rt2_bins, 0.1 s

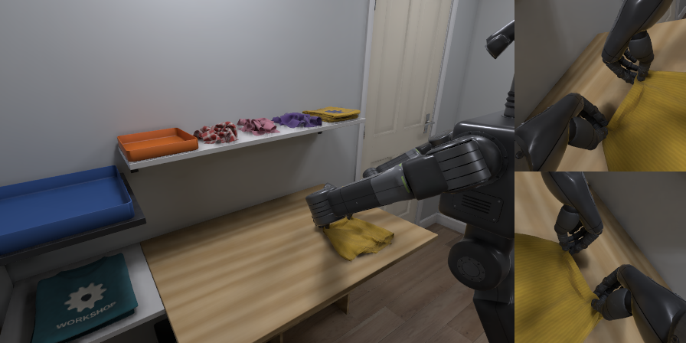R 537 -72 810, -6 0 -100, 87 49 -5, 0, tips 17 38 124, 22 54 126, 4 52 127, -13 47 122, -28 48 109. L 538 60 810, -6 0 -100, -91 42 5, 0, tips 15 -40 123, 22 -53 126, 4 -50 126, -13 -47 122, -27 -49 109. Base. Camera -259 877 1493, 80 -48 -35, -53 -85 -5

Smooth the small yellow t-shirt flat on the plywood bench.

0 128 128 128 128 128 128 255 128 128 128 128 128 128 128 128 128 128 128 128 128 128 128 128 128 128 128 128 128 255 128 128 128 128 128 128 128 128 128 128 128 128 128 128 128 128 128 128
